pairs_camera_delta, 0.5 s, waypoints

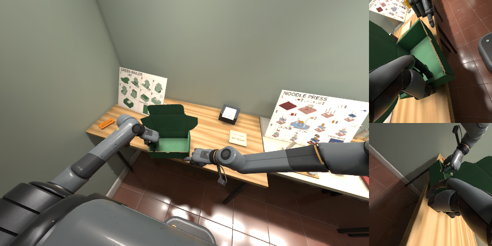R 69 202 642, -2 47 88, -93 -32 15, 0, tips 36 77 94, 30 110 121, 6 40 64, -13 38 60. L -185 132 717, -14 60 78, -99 -1 -17, 0, tips 16 -37 123, 25 -58 124, 6 -45 60, -13 -42 57. Head 18 47. Camera 1455, 0 -68 -73

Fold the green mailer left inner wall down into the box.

R: position x=+8 y=-12 z=+22 rotation rx=+0.2 ry=-1.8 rz=-2.0 thumb thumb_x=+0 thumb_y=+0 thumb_z=+0 index index_x=+0 index_y=+1 index_z=+0 middle middle_x=+0 middle_y=+0 middle_z=+0 ring ring_x=+0 ring_y=+0 ring_z=+0 | L: position x=-2 y=+11 z=+8 rotation rx=-0.8 ry=+0.1 rz=+0.0 grip=+1 thumb thumb_x=+2 thumb_y=-14 thumb_z=-4 index index_x=-1 index_y=+9 index_z=-3 middle middle_x=+0 middle_y=+0 middle_z=+4 ring ring_x=+0 ring_y=-1 ring_z=+0
